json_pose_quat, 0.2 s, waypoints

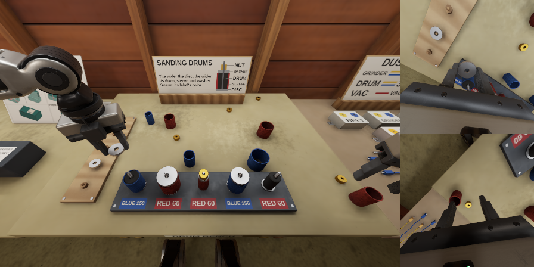R 251 -414 956, 0 1 -100, 45 89 1, 55. L 345 236 961, 1 1 -100, 38 -92 0, 41. Base. Head 0 47. Camera 120 0 1260, 68 0 -73, 0 -100 0
{"right": {"position": [0.251, -0.414, 0.956], "rotation": [0.000, 0.233, 0.972, 0.005], "gripper": 0.055}, "left": {"position": [0.345, 0.236, 0.961], "rotation": [0.002, -0.981, -0.196, -0.004], "gripper": 0.041}, "base": [0.000, 0.000, 0.000], "head": [0.000, 0.820]}

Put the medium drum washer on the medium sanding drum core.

{"right": {"position": [0.242, -0.458, 0.924], "rotation": [0.000, 0.233, 0.972, 0.000]}, "left": {"position": [0.290, 0.191, 0.976], "rotation": [0.002, -0.981, -0.194, 0.002], "gripper": 0.039}, "base": [-0.001, 0.000, 0.001]}
